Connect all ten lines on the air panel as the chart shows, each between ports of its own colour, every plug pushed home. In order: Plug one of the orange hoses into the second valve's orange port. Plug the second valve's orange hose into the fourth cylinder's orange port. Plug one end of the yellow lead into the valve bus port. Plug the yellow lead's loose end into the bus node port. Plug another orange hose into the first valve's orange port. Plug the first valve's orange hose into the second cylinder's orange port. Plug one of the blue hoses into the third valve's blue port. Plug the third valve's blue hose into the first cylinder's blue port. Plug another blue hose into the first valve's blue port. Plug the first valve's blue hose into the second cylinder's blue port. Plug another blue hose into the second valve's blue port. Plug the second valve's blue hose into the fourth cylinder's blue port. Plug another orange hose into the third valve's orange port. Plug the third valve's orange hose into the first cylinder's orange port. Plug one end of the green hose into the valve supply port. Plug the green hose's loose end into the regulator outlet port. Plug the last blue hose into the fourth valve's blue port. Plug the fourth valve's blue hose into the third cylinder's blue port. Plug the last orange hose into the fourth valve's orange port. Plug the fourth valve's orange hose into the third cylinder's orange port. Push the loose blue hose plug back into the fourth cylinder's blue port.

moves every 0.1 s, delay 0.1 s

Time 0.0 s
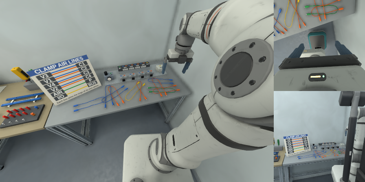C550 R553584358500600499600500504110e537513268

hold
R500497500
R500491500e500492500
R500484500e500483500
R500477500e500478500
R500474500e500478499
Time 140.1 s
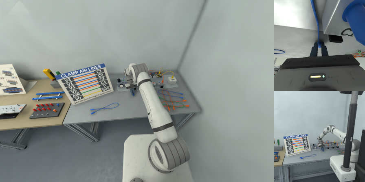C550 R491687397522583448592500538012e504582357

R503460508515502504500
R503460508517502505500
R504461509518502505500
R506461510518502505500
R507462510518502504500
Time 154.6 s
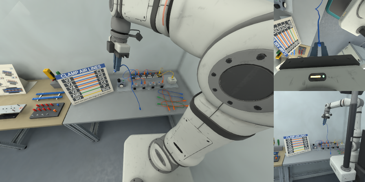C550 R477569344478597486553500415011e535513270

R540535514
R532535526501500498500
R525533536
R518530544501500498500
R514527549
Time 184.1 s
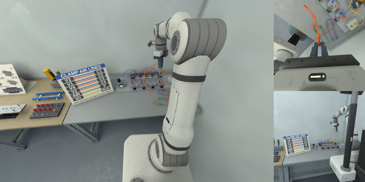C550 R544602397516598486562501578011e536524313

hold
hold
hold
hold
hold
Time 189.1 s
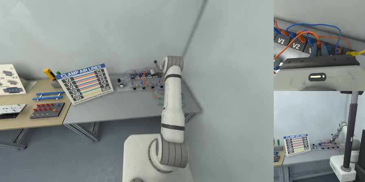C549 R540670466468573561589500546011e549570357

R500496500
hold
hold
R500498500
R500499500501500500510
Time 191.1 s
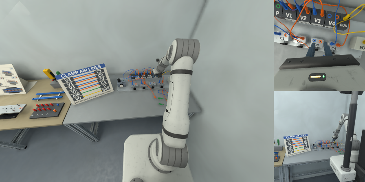C550 R547656430487594533594500535029e545543338

R498513467481503493500
R498513469481502493500
R498514470481502494500
R498514472481502494500
R498513473482502494500
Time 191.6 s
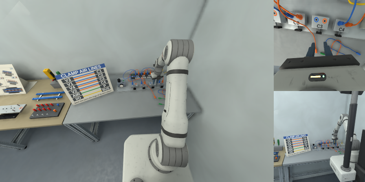C550 R546663413500600500595500531029e541545340

R498513474482501494500
R498513476481501495500
R499515478481501495500
R499518480482501495500
R499521486482501494500
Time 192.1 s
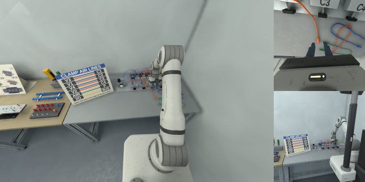C550 R545670400510594467596500529029e538554348

R499522492483501495500
R499515497489501497500
hold
R500499499
R500500500500500500500
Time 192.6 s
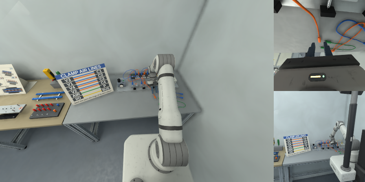C550 R544678395515583446596500527029e536568356

hold
R500501499499500500500
R502504492496500499500
R504509487491500498500
R505513486490500497500
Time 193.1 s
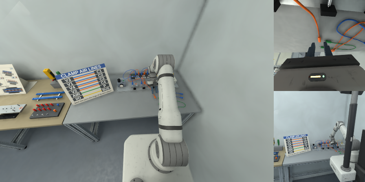C550 R545678394516581444596500527029e536569357

R504513489491500497500
R502512493494500498500
R500511497496500499500
R500510499
R500509500
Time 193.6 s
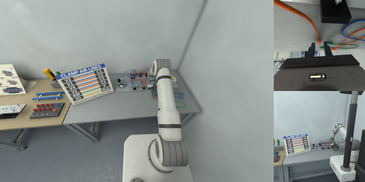C550 R546685390519572433596500527029e536578361

hold
hold
R500501500500500500471
hold
hold
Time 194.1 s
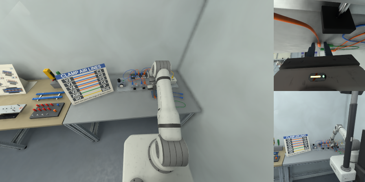C550 R546687390519572433596500527029e536580362

hold
hold
hold
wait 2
R499486502503500501500
R499470506507500501500
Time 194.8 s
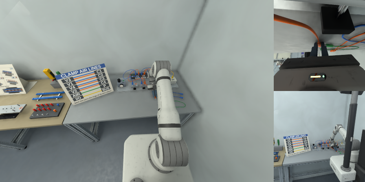C550 R546687390519572433596500527012e536580362

R498458508513500502500
R496456508517499503500
R493456510519499504500
R489457511519499504500
R486459512519498504500
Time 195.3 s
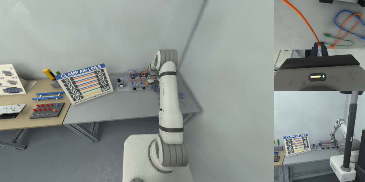C550 R544668394516586452596498528012e536557350

R483460512519498503500
R481461512519498504500
R480462513519498504500
R478463513519498504500
R476464514520498504500
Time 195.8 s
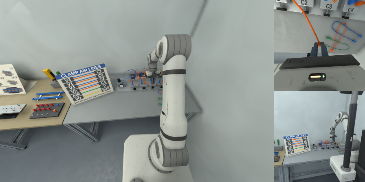C550 R535647401510598486595494530012e533537332

R474467516520498505500
R471472518519497505500
R468481521519497505500
R465491524519497505500
R465503524519496505500
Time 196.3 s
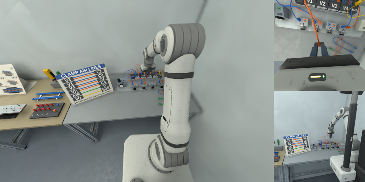C550 R522632409503598518595491531012e530527317

R466515524519496506500
R468525523519496506500
R472528520518496506500
R482522513513497504500
R492514507507498502500
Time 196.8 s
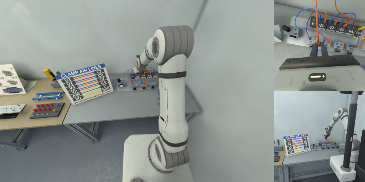C550 R503639422490585552593490534012e525530321

R495510503504498502500
R495510503504498502500
R497510504504499501500
R497509504504499501500
R495508503503499502500
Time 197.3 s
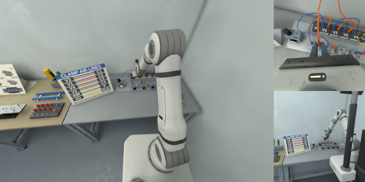C550 R500645425486579560593489536012e523533325

R494509502503498503500
R496511503503498503500
R497518505503496505500
R497526506503494506500
R497530505502494507500
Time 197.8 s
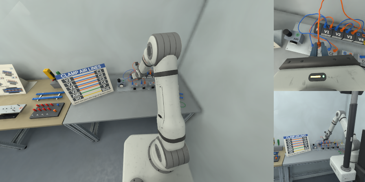C550 R498652427480574564592491539012e523537330

R498530504501495507500
R499529503500496506500
R500526503500497503500
R500520503
R500511501
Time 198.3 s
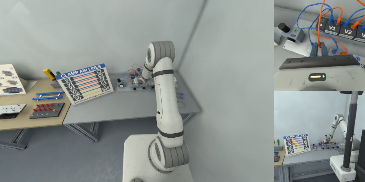C550 R497667429467571563589500546012e524547341

hold
hold
hold
hold
hold
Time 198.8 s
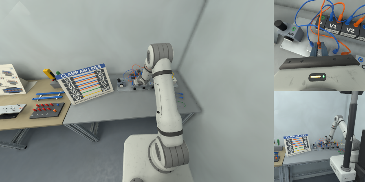C550 R497670429467570563589500546012e524549343

R500503499502500501500
R500506499504500502500
R501506500
R501504500
R500504500
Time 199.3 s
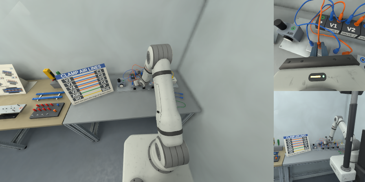C550 R497672429466568565589500546012e524551344

R500506500
R500508500
R500510500
R500511500
R500513500
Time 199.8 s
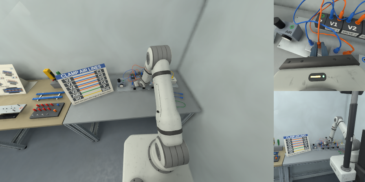C549 R497674429466567566589500546012e524553347

R500513500
hold
R500503499
R500497499
R500496499
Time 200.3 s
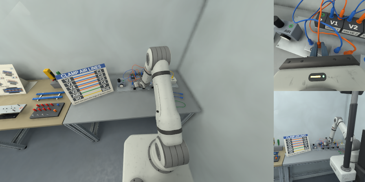C550 R497676429465566566589500547012e524554347

hold
R500496499
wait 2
R500498499
R500499499501500501510
hold
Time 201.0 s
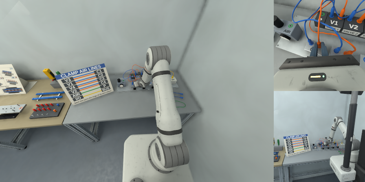C550 R497676429466568565589500546012e524553346

R500499499500500500500
hold
R501498498
R506488489
R510477480499501500500
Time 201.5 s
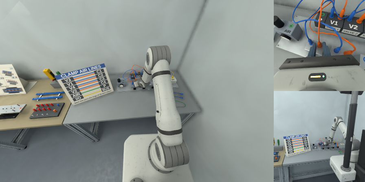C550 R497675429466568565589500546022e524553346

R511475478495506499500
R510480482490512499507
R509484485488515499500
R510484485487515499500
R510485486487515498500
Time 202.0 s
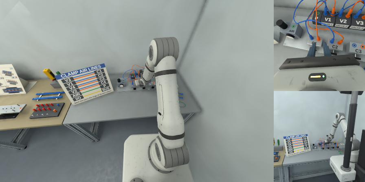C550 R503664419476575561594503533028e525540335

R512486487488516498500
R513489487488516499500
R515489487488516499500
R516490488488516499500
R517492489488516499500
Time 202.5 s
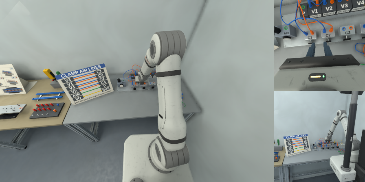C550 R509657412494588547600505504029e525533326

R519493490489516500500
R520494490489516501500
R520495491489516502500
R521497491489516502500
R521498491489516503500
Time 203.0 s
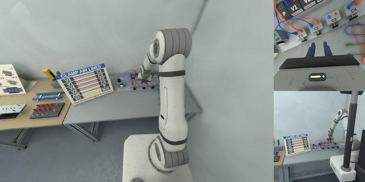C550 R519654407504596528596504473029e527532324

R522499490489517503500
R522500491490517504500
R522502491491516505500
R522503491491516505500
R522504490491517505500
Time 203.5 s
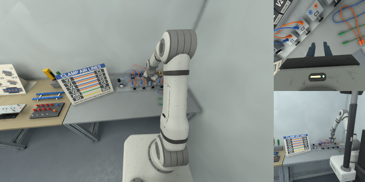C550 R531654402503600509584502445029e533533327

R522505490491517506500
R522507490492517507500
R522508491493517507500
R521509490493516507500
R520510490494516508500
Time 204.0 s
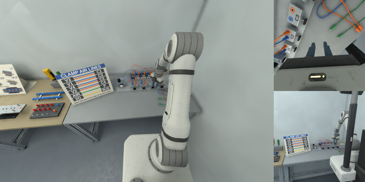C550 R542657397492599494562501422029e542536331

R520511490495517509500
R520512490495517509500
R520512491495517509500
R519512491496517509500
R519513490497517509500
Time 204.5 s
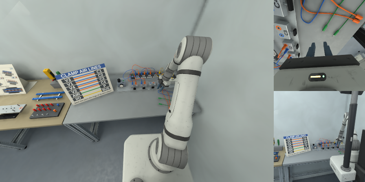C550 R553663392473596489535500407029e553540334

R518513490498517509500
R518514490499517509500
R516516491500517510500
R514518491500517510500
R509520494501517510500
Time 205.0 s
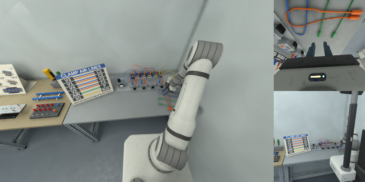C550 R562670387455589498505500400029e565545334

R505521497501515509500
R502514498501510505500
hold
hold
hold
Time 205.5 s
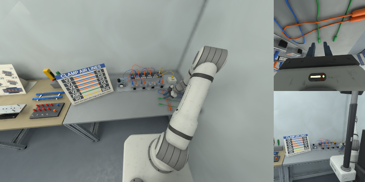C550 R565678385445583510483500401029e573550335

R491504502501500506500
R482508504502501512500
R482511504502501513500
R486511503502501512500
R491511502502500509500
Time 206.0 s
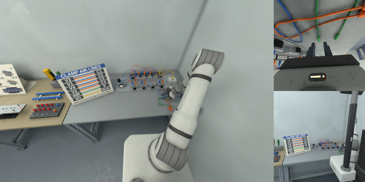C550 R559681386435575512482500402029e575555339

R496511501501500505500
R499510500501500502500
R500508500
R500505500
R500502500
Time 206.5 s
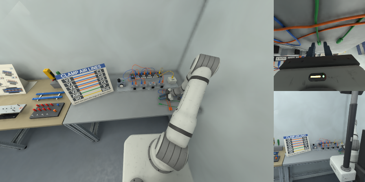C550 R557686387429569513482500402029e578562342

hold
R500500499500500500471
hold
hold
hold
hold
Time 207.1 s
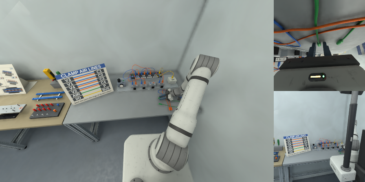C550 R557687387429569513482500402020e579562343

hold
hold
hold
R500484500499498498500
R500467500499496496500
R499456499499492492500
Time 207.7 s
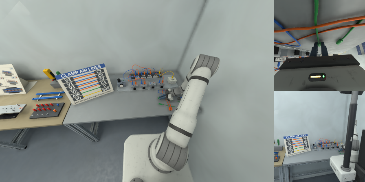C550 R557685387429570512483500401011e577560341

R499455498499488488500
R500453498499486486500
R500452496499486487500
R500451494500485487500
R500451493501485487500
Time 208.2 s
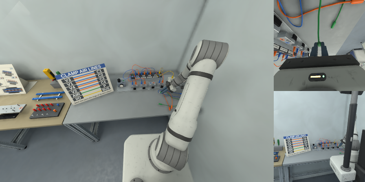C550 R557660386444583499503500400011e565541331

R499450493502485488500
R499450492502485488500
R500449491502484488500
R500448491503484489500
R499447491504484490500
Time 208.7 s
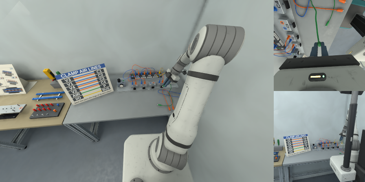C550 R557637382464593490528500404011e552527315

R499447490504484491500
R499446490504483491500
R498445490504483492500
R497445490505483493500
R496445490505483494500
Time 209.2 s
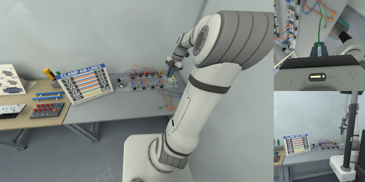C550 R556605377486598490558500419011e544518296

R495445490505483495500
R493446491504483495500
R491446491504483496500
R488446491504483497500
R483447491504483498500
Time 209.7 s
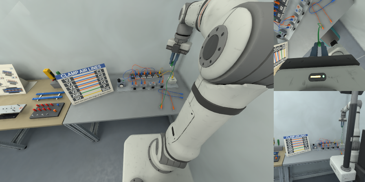C550 R553576372497600497581500441011e539514282

R478450490503483498500
R470457489502483498500
R462464486502483499500
R455477483502483500500
R451491482501483501500
